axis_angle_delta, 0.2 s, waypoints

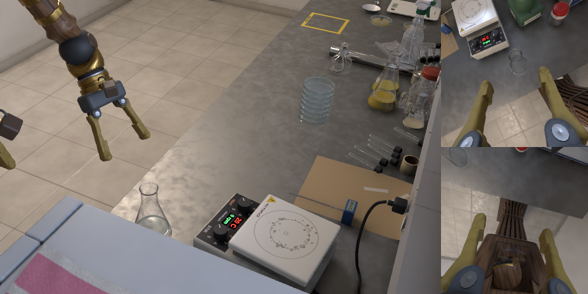R 361 53 1233, 0 0 -100, 0 -100 0, 100. L 397 361 1114, 54 -15 -83, -26 -97 0, 86. Camera 893 -273 1716, -32 73 -61, 90 43 4

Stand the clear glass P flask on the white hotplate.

right position: 0.0 0.0 0.0; rotation: 0.94 -0.31 0.17 0.1
left position: 0.6 -0.3 -0.4; rotation: -0.27 -0.84 -0.48 2.6; gripper: 8.3
